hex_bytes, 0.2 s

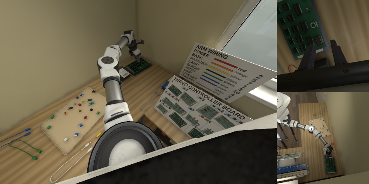R -8 516 723, 26 96 14, 57 -3 -82, 36. Base. Head -15 55. Camera 688, 0 82 57, 100 0 0

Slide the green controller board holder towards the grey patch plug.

74E74D9F385681877AACF800800800800800
